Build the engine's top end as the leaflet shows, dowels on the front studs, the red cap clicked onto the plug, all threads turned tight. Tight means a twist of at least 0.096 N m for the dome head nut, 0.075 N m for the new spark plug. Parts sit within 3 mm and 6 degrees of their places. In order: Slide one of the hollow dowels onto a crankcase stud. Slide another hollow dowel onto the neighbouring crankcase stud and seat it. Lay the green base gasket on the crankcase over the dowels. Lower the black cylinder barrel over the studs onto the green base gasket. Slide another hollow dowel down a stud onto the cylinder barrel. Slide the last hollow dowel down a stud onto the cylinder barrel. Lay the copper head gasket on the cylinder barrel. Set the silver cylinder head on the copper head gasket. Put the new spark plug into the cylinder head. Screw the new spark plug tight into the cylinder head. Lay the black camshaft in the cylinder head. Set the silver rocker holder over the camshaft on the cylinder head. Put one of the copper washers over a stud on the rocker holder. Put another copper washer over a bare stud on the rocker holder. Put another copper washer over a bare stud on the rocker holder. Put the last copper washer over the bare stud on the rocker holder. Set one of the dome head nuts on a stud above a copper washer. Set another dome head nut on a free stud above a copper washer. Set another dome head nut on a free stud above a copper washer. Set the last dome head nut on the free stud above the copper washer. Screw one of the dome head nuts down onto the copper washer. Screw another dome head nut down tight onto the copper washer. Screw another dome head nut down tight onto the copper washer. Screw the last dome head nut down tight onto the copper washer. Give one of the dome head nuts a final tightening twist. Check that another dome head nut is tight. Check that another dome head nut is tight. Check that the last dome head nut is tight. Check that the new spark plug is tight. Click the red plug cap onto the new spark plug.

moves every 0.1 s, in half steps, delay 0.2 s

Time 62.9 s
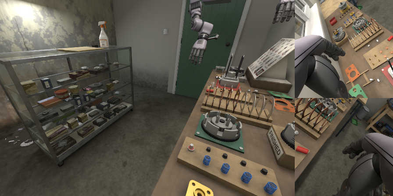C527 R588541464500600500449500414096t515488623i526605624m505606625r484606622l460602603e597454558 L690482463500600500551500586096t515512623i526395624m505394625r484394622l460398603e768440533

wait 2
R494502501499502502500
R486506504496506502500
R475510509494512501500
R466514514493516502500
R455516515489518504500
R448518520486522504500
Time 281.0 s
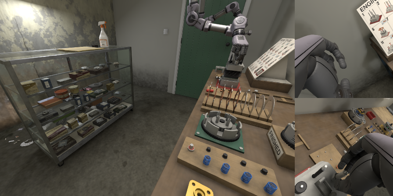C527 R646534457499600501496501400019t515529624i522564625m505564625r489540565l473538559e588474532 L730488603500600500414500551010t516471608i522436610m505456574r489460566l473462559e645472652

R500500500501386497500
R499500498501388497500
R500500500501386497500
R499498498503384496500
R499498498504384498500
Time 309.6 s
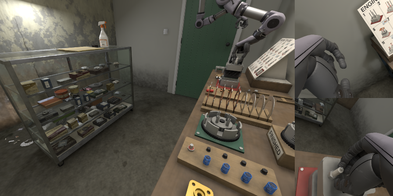C527 R647534457501600500452500588017t515530624i522564626m505560624r489540566l473538559e620450493 L731488603500600500414500551010t516471608i522436610m505456574r489460566l473462559e645472651

Rm500507502
Rm500508502
Rt500502500i500498500m500502502
Rt500505500i499494500m500498501
Rt500505500m500497501
Rt500505500i499494500m500495500
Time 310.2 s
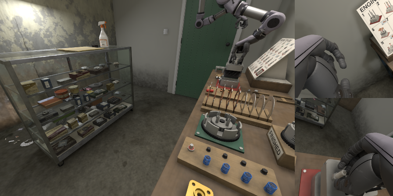C527 R646534456500600500451500587016t515531624i522563626m505560625r489540566l473538559e620449493 L731488602500600500414500551010t516471608i522436610m505456574r489460566l473462559e645472651

R500504504t500505500i499494500m500501500
Rt500505500i499494500m500501500
Rt500501500m500499500
Rt501508497i500495498m500495499r500500499l500500499
Rt502516494i499492496m500492497r500500497l500500497
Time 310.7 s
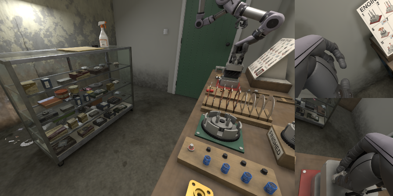C527 R645535457500600500451500587004t515536625i521556627m505556625r489540566l473538559e620450493 L730488602500600500414500551010t516471608i522436610m505456574r489460566l473462559e645472652

Rt502522491i499490495m500490495
R501502502500502500500m500492495r500500497
R500504504500510500500t502522491i499489495m500491495r500500497l500500498
R497506508500522500500i499489496l500500498
R498506510500544500500r500500497l500500498
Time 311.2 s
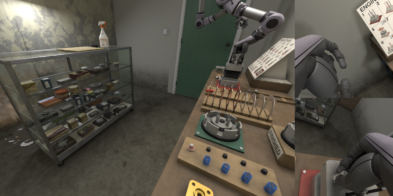C527 R645535457500600500451500587001t515537624i521554625m505553625r489540563l473538557e620450493 L730488602500600500414500551010t516471608i522436610m505456574r489460566l473462559e645472652

R497508508500568500500i499490496m500491496l500501498
R497508508500590500500r500501497l500501498
R499506507500608500500
R499506507502614499500r500501498l500501498
R499506507501618497500
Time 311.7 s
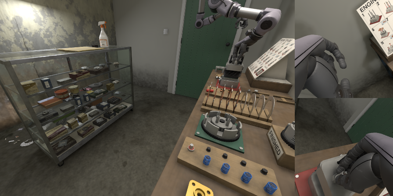C527 R645535457500600499499501600001t515537624i521553625m505553625r489540559l473538553e606457492 L731488602500600500414500551010t516471608i522436610m505456574r489460566l473462559e645472652

R499506507501620497500r500501498
R499506507502616499500
R499506507502616499500
R499506507501618497500
R499506507501616497500
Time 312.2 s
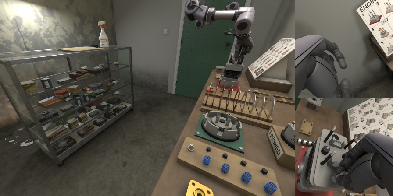C527 R645535457499600499592502539001t514537624i521553625m505554625r488542556l472539552e567467502 L730488602500600500414500551010t516471608i522436610m505456574r489460566l473462559e645472652

R499506507501616497500
R498506505500612500500t506522492i499491497m500488494r500501500l500501499
R498506505500612500500
R500506504500614500500
R500506504500616500500
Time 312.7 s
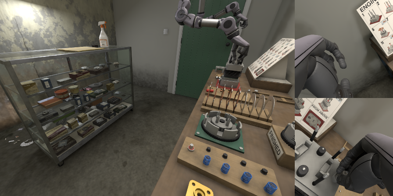C527 R646535458500600500580500439001t514539624i521554625m505555626r488543556l472540551e567474526 L731488602500600500414500551010t516471608i522436610m505456574r489460566l473462559e645472651

R500506504500616500500
R499506503501616502500t504519492i499488495
R499506503501616502500
R497506504501620502500
R497506504501616502500
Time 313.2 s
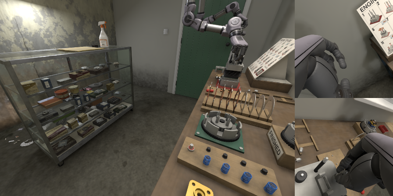C527 R646535457501600500497500400001t515539624i521555626m505555626r488543556l472540551e584475534 L730488602500600500414500551010t516471608i522436610m505456574r489460566l473462559e645472651

R497506504501616502500
R497506504501618502500
R495506504501616502500
R495504504503606501500
R494504507503586501500
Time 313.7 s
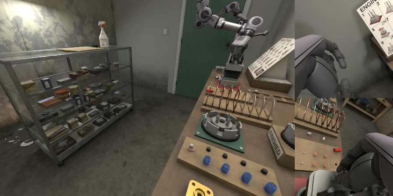C527 R646535457501600499406500466000t515539624i521555626m505553625r488543556l472540551e613465517 L730488602500600500414500551010t516471608i522436610m505456574r489460566l473462559e645472651

R495504509503552501500
R497504508
Rt507522491i499491496
hold
Rt507519493i499492497m500492495
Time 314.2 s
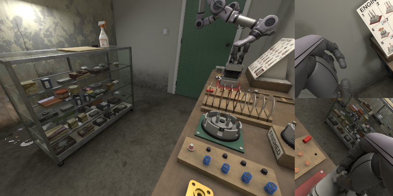C527 R646535457500600499402500518001t513537624i521553625m505553625r488543556l472540551e620458508 L730488602500600500414500551010t516471608i522436610m505456574r489460566l473462559e645472651

Rt503508498i500496499m500496498
Rt499500500i500499500m500501500
R497506508500498500500t499499500i500500499
R498506505500496500500i500500499m500502500
R500504504500488500500t500500499i500500499m500502500
R500500500500476500500t500499499i500501500m500503500
R500500500500456500500t501495500i501506500m500507501r500499502l500499502
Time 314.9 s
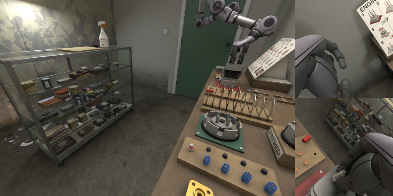C527 R645536458500600500401500516006t512534625i521556625m505554625r488543556l472540551e619459509 L730488603500600500414500551010t516471608i522436610m505456574r489460566l473462559e645472652

R502500499500438500500t502492500i501509500m500508501r500499505l501498505
R503500501500414500500t502495500m500507500r500499505l501497506
R501500502500394500500t502499500i500503500r500499505l500498505
R499502503498384501500r500499505l500500504
R500500500497384499500i500499500r500499504
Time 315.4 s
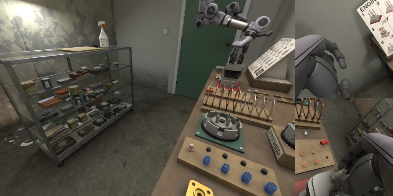C527 R646536458500600501409501459021t514528624i522565625m505563625r488542560l473537556e608468522 L731488602500600500414500551010t516471608i522436610m505456574r489460566l473462559e645472651

R500500500499382498500t500501500r500499503
R498500501499382498500l500500501
R498500501499380498500
R498500501499382498500
R499498498499384498500
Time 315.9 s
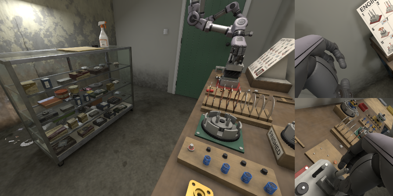C527 R646536458499600501494501400020t515530624i522564625m505564625r489540565l473538559e582475534 L730488603500600500414500551010t516471608i522436610m505456574r489460566l473462559e645472652

R496500502501388497500
R498500501501396497500
R499498498500414496500
R502498499501446497500
R500498500501478497500
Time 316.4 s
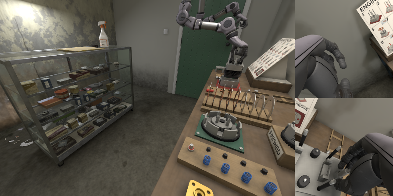C527 R645536458499600499582500442019t515530624i522564625m505564625r489540566l473538559e564473523 L730488602500600500414500551010t516471608i522436610m505456574r489460566l473462559e645472652

hold
R500500500502500499500
hold
Rt500498500i500501500m500501500
R500500500500502500500t500497500i500502500m500502500
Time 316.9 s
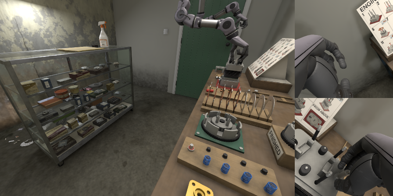C527 R645536458500600499590499457019t515530624i522564625m505564625r489540566l473538559e563472520 L730488603500600500414500551010t516471608i522436610m505456574r489460566l473462559e645472652

R501500497501504502500
R503500496503508501500
R504498494502512499500
R502502495500512500500
R501508497500508500500
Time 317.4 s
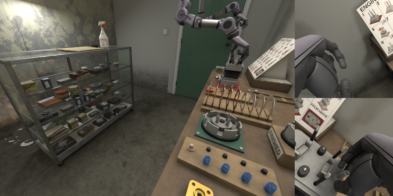C527 R646536458500600500588500453024t515527624i522566625m505566625r489540566l473538559e564472520 L730488603500600500414500551010t516471608i522436610m505456574r489460566l473462559e645472651

R500516500
R500520500
R500518500
R500516500
R500510500
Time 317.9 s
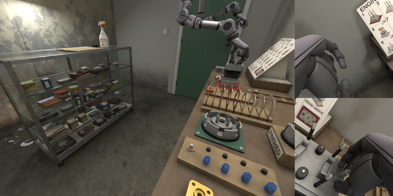C527 R646539457500600501586500449024t515527624i522566625m505566625r489540566l473538559e566473521 L730488603500600500414500551010t516471608i522436610m505456574r489460566l473462559e645472651

hold
hold
Rt500501500
Rt500504500i500496500m500497500
Rt500505500i500495500m500496500
Rm500496500
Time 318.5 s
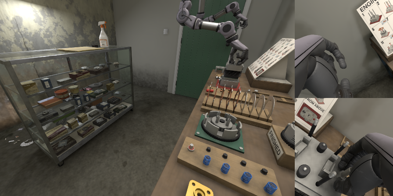C527 R646541457500600500586500449022t515528624i522565625m505565625r489540566l473538559e567473521 L730488603500600500414500551010t516471608i522436610m505456574r489460566l473462559e645472651

Rt500504500i500495500m500496500
Rt500504500i500495500m500496500
Rt500499500i500495500m500496500
Ri500498500m500495500
Rt501512497i500495498m500496498l500500499
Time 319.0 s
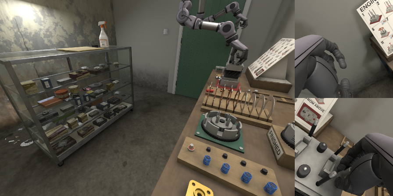C527 R646541457500600500586500449012t515532625i521558626m505560625r489540566l473538559e567473521 L730488603500600500414500551010t516471608i522436610m505456574r489460566l473462559e645472652

Rt503528490i499488495m500490495r500500497l500500497
Rt504535484i499484493m500487492
Rt504528488i499487495m500488494r500500497
Ri499486494m500487493r500500497l500500498
Rt504530487i499485494m500485493l500500498
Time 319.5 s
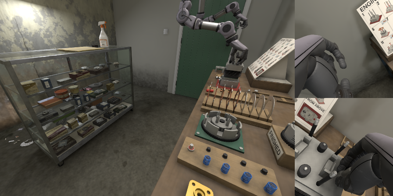C527 R646541457500600501586500449008t515535624i521557625m505559625r489540563l473538557e566473521 L730488603500600500414500551010t516471608i522436610m505456574r489460566l473462559e645472652

Rt505534484i499483493m500483492r500500497l500500498
Rt505535482i499482492m500482491r500501497l500500498
R501500497500506500500t506538480i498481491m500481489l500501498
R501500497500514500500r500501498l500501498
R501500497500520500500t506537480r500501498l500501498
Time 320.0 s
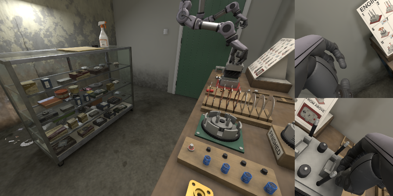C527 R646541457500600501586500448007t515535624i521556625m505558625r488541559l473538554e567473521 L730488603500600500414500551010t516471608i522436610m505456574r489460566l473462559e645472652

R499500498500522500500
R499500498500520500500
R501500497498520501500i499482492r500501499l500501499
R501500497499520503500
R499500498501520502500
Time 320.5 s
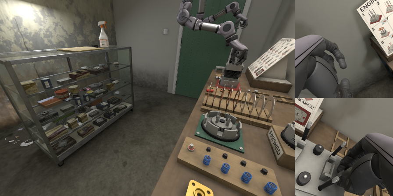C527 R646541457500600501575500434007t512535624i521555625m505559625r488542556l473539552e568474525 L730488603500600500414500551010t516471608i522436610m505456574r489460566l473462559e645472651

R498500496500520500500
R498500496500520500500
R498500496500520500500t511538480i499484492m500480489
R498500496498522501500
R498498496498516501500
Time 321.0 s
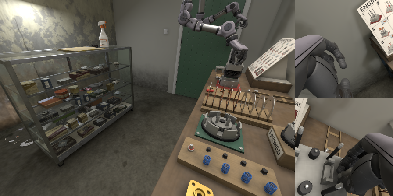C527 R646541457500600501562501421006t510535624i521554624m505559625r488543556l472540551e571474528 L731488603500600500414500551010t516471608i522436610m505456574r489460566l473462559e645472651

Rt513538480i499485493
hold
hold
Rt510526489i499490496m500486493
Rt502506498i500497499m500496499
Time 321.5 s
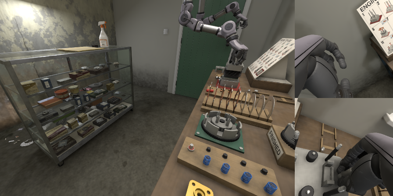C527 R646541457500600500555500416007t510535624i521554624m505559625r488543556l472540551e573474529 L730488603500600500414500551010t516471608i522436610m505456574r489460566l473462559e645472651

R496500497501498502500t499500500i500501500m500501500
R496500497501496502500t499500500
R496500497500492500500t501500500i500501500
R496500497500482500500i500501500m500501500
R495500498500450500500t501498500i500504500m500503500
R495500498500422500500t503494499i501510500m500508499r500499504l500499503
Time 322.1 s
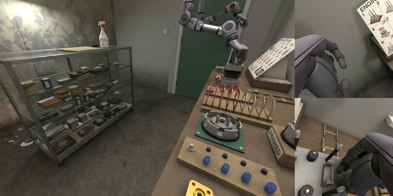C527 R647541457500600501559500419011t509532624i521556625m505561625r488543556l472540551e572474529 L731488603500600500414500551010t516471608i522436610m505456574r489460566l473462559e645472652

R496498497500438500500t505493500i501512500m500506500r500499505l501498505
R500498500500474500500t504496500i501511500m500503500r500499505l501498506
Rt502499501i500503501m500499501r500499505l500499505
Rt501501501i500499501m500498500r500499505
Rt501502500i500501500r500499505l500500502
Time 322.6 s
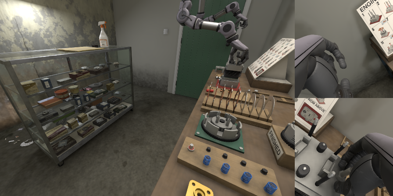C527 R646541457499600500587501450028t514526624i522569625m505568625r488542561l473538556e567473521 L730488603500600500414500551010t516471608i522436610m505456574r489460566l473462559e645472651

Rt501505500i500498500m500496500
Rt500506500i500495500m500495500l500500501
Ri500496500m500495500
Rt500505500i500495500m500494500
Rt500505500i500495500m500495500
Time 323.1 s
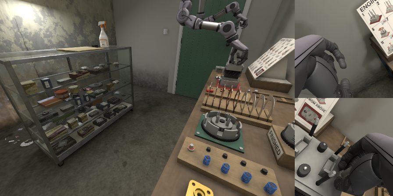C527 R646541457499600500587501450017t515532625i522565625m505562625r489540566l473538559e567473521 L730488603500600500414500551010t516471608i522436610m505456574r489460566l473462559e645472652

Rt500500499m500494500
Ri499495500m500500499
Rt500500499i499495500
Ri499494500
Rt501505499i500497499m500495499r500500499
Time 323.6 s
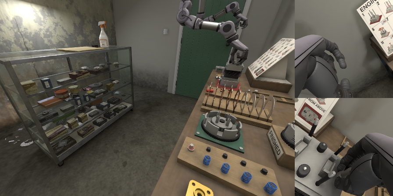C527 R646541457499600500587501450013t515532624i521559626m505560626r489540566l473538559e567473521 L730488603500600500414500551010t516471608i522436610m505456574r489460566l473462559e645472651

R500500500t502518494i499492496m500489496r500500497l500500498
Rt504530488i499486493m500485493
Rt503527489r500500497l500500497
Rm500486493r500500497
Rt503526489r500500497l500500498
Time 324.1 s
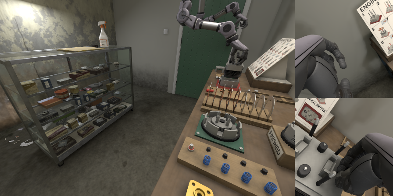C527 R646541457499600500587501450008t515534624i521556625m505558625r489540563l473538557e567473521 L730488603500600500414500551010t516471608i522436610m505456574r489460566l473462559e645472651

Rr500500497l500500498
Rr500500497l500500498
hold
Ri499488495r500501497l500501498
hold
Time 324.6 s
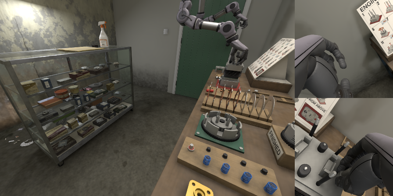C527 R646541457499600500587501450007t515534624i521556625m505558625r489540559l473538554e567473521 L730488603500600500414500551010t516471608i522436610m505456574r489460566l473462559e645472652

hold
R499500498r500501499l500501498
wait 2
R498498496500508500500t503529486i499486494m500484491r500501500l500501499
R498498496500516500500t504533484i499484493m500482490
R498498496500518500500t505536481i499482492m500480489
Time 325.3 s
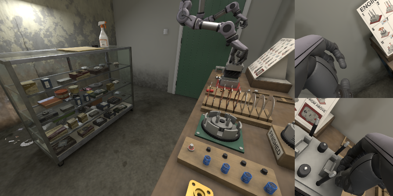C527 R646541457500600500586501449008t515534624i521556625m505558625r488542556l472539551e567473521 L730488603500600500414500551010t516471608i522436610m505456574r489460566l473462559e645472652

R498498496500518500500
R498498496500520500500
R498498496498520501500
R498500496498518501500
R498500496500518500500
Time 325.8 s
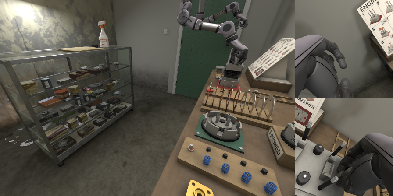C527 R646541457500600501576501435007t513535623i521555625m505558625r488543556l472540551e568473524 L731488603500600500414500551010t516471608i522436610m505456574r489460566l473462559e645472652

R498498496500520500500
R498498496498518501500
R498498496498512501500t509536481i499485493m500478488
hold
hold
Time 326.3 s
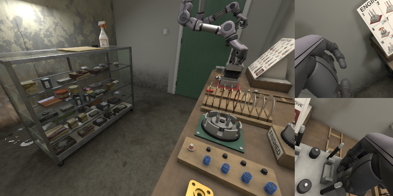C527 R646541457500600500565500424007t511535623i521554624m505559626r488543556l472540551e570474527 L731488603500600500414500551010t516471608i522436610m505456574r489460566l473462559e645472651

Rt508528488i499489495m500483491
R497500495501500502500t503510497i500496498m500494497
R496500495501498502500t500499500i500501500m500500501
Rm500501500
R496500495500494500500i500501500
R496500497500484500500t500500499i500501500m500501499
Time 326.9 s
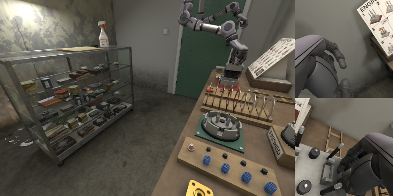C527 R646541457500600501566501424011t511532624i521556625m505560626r488543556l472540551e571474527 L731488603500600500414500551010t516471608i522436610m505456574r489460566l473462559e645472652

R496500497500456500500t500498500i500503500m500503500
R496500497500436500500t501495500i501508500m500507500r500499503l500499502
R496498497500454500500t503494500i501511500r500499505l500499504
Rt504496500i501510500m500503499r500499505l500499505
Rt503499501i500504501r500499505l500499505
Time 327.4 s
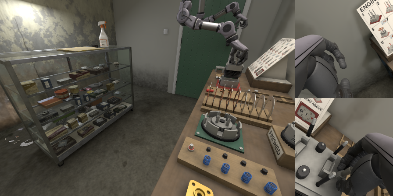C527 R646541457500600501588501452022t512528624i522564625m505566626r488542559l472539552e566473520 L730488602500600500414500551010t516471608i522436610m505456574r489460566l473462559e645472652

Ri500499501m500499500r500499504l500499504
Rr500499504l500499503
Rt500501500l500499502
R500498500
R500490500l500500501
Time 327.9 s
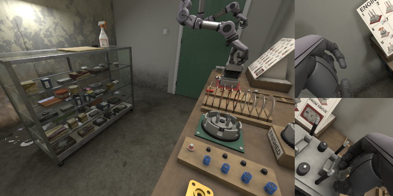C527 R646541457500600501588501453025t515527625i522566626m505566625r489541565l473538559e566472520 L730488603500600500414500551010t516471608i522436610m505456574r489460566l473462559e645472652

R500482500
R500468500
R500456500
R501452502
R502448504
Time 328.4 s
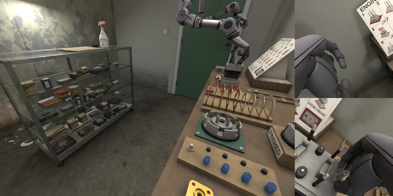C527 R646535457500600501588500453024t515527624i522566626m505566625r489541566l473538560e565472519 L730488603500600500414500551010t516471608i522436610m505456574r489460566l473462559e645472652

R502438508
R504428514500502500500
R508414521
R512402525500504500500
R512396525500504500500
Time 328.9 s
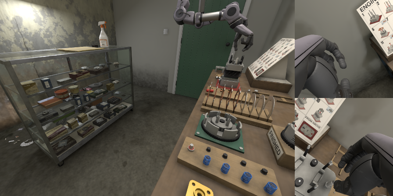C527 R646518459500600500588500452024t515527624i522566626m505566625r489541566l473538560e560471519 L730488603500600500414500551010t516471608i522436610m505456574r489460566l473462559e645472652

R509402524500504500500
R508418521
R508434516
R505454511500502500500
R503474507
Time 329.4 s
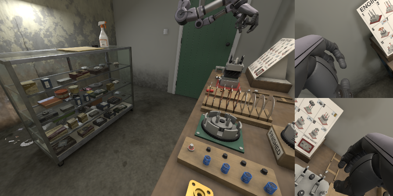C527 R649493466500600500586500449024t515527624i522566626m505566625r489541566l473538560e563472519 L730488603500600500414500551010t516471608i522436610m505456574r489460566l473462559e645472652

R502488504
hold
hold
hold
hold
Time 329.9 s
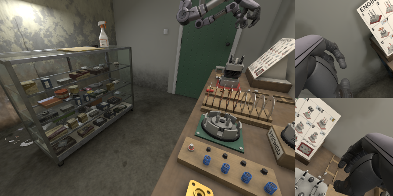C527 R649488467500600500586500449024t515527624i522566626m505566625r489541566l473538560e566472519 L730488603500600500414500551010t516471608i522436610m505456574r489460566l473462559e645472651

hold
hold
R501500502
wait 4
Lt500503504i500496505m500500504
Lt499514513i501483514m500495523
Lt499529516i503468515m500476542
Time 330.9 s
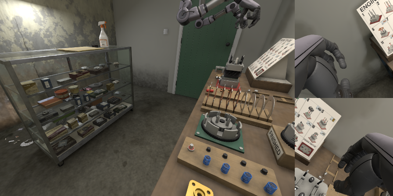C527 R650488467500600500586500449024t515527624i522566626m505566625r489541566l473538560e566472519 L730488603500600500414500551010t516471608i522436610m505456574r489460566l473462559e645472651

Lt500536510i503468509m500446544
Li502477500m500445527
Lt501514498m500464507
Lm500484500
hold
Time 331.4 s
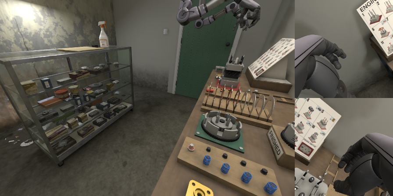C527 R650488467500600500586500449024t515527624i522566626m505566625r489541566l473538560e566472519 L730488603500600500414500551094t515509624i526396625m505403626r489460566l473462559e645472651

B500500499
B500496492
B500487478
B499477462
B499470449
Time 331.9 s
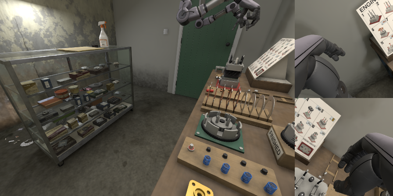C527 R648488466500600500585500448024t515527624i522566626m505566625r489541566l473538560e565472519 L730488601500600500415500552096t515512623i526394624m505394626r489460566l473462559e646472651

R499500498 B498464439
B498460432
B498458430
B498459431
B498462437
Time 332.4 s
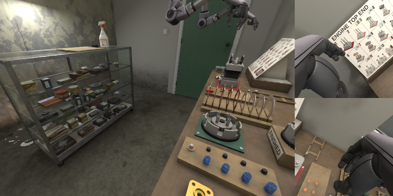C527 R613488445500600500573500432024t515527624i522566626m505566625r489541566l473538560e542472513 L720488561500600500426500568096t515512623i526394624m505394626r489460566l473462559e647472627

B498468446
B498476458
B499484472
B500494488
hold
